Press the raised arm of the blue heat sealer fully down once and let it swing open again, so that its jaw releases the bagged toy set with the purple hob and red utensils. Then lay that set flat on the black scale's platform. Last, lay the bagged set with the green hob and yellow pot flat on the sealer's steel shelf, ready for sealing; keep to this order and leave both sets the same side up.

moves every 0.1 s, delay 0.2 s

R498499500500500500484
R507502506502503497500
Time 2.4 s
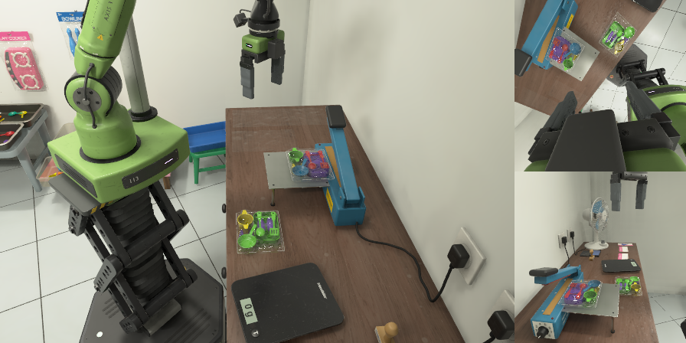C538 R502599456500600500434500425094e439522450

R521506515504508492468
R530509521505512489500
R533510523506513488462
R533509523506512487500
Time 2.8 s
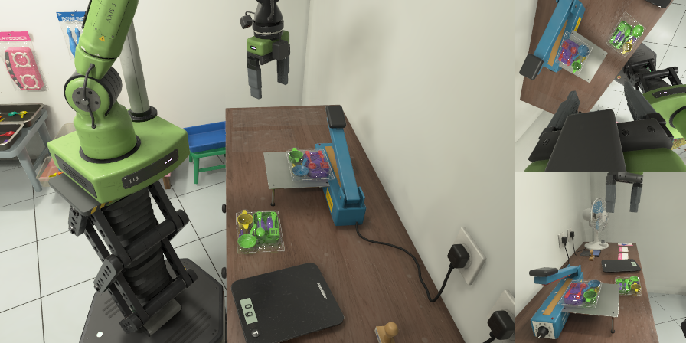C538 R510602462509599504427510433070e443523450

R532509522506512487475
R531509522506512487500
R532509522507512487482
R532510521507513487500
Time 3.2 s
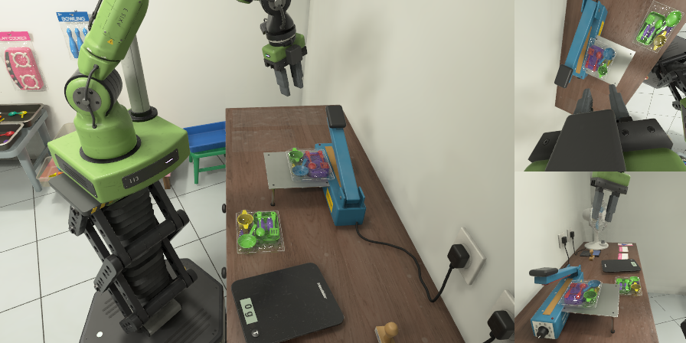C538 R523606470526596508420526446031e447526451

R531511521506513487483
R530513520506512487500
R529515520506512486500
R531518520506513486500
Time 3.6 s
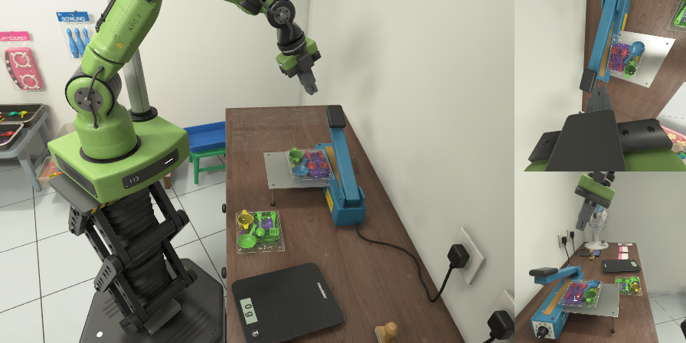C538 R539612480546588510418547467000e455532456

R533522522506513487500
R533526522506512487500
R532529521506512487500
R523521515504509490500
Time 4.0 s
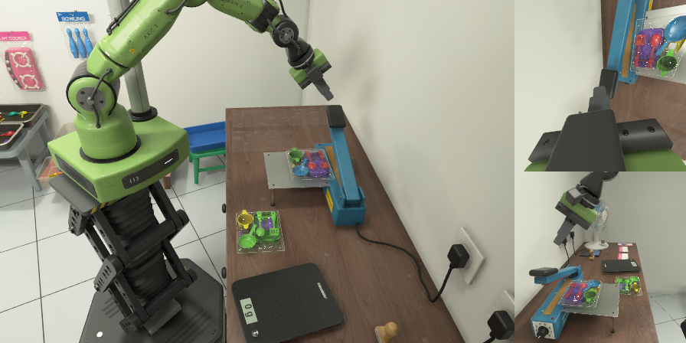C538 R552621488562578508423562485000e462539461

R509509507
R500500501501501498500
hold
hold
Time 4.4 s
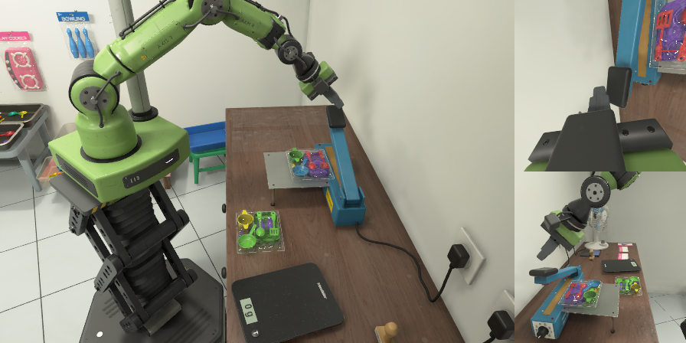C538 R560628493570571505429570495000e469551468

R499505501
R498515503
R498523506
R498526508
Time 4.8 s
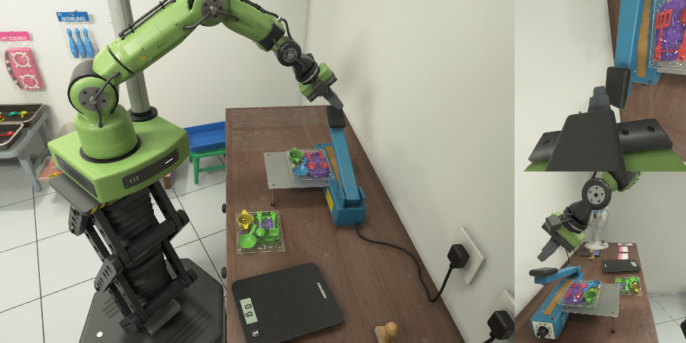C538 R560630493570571505429570496000e469551468

R498527510
R497529510
R497529509
R497528507
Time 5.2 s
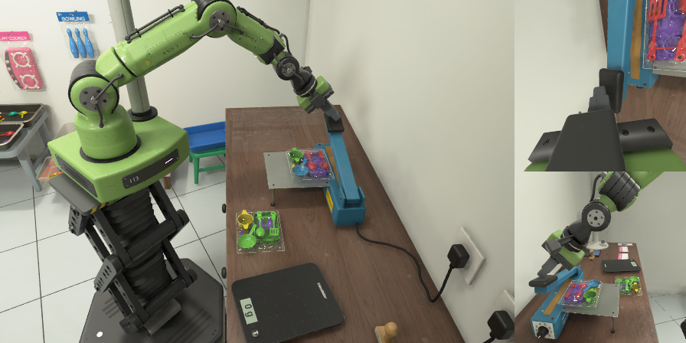C538 R560644497571571505430571496000e474561472

R497525506
R497522504
R497519503
R497516503
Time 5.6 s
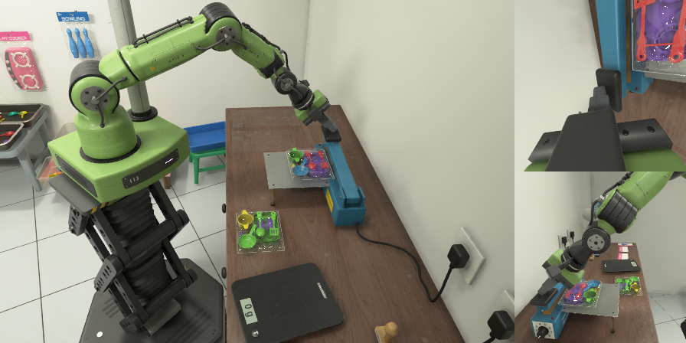C538 R559654500571570505430571496000e476568475

R498510502
R498507501
hold
hold
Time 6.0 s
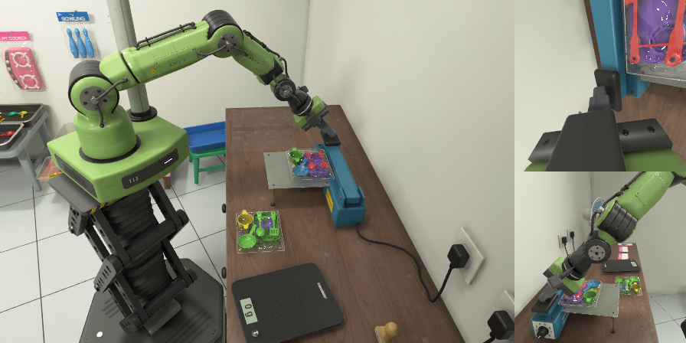C538 R559658500572570505431572496000e477572476

R498490498e496490502
R498474495e493478498
R498461492e492471493
R498459491500500500500e493473490
R499460490
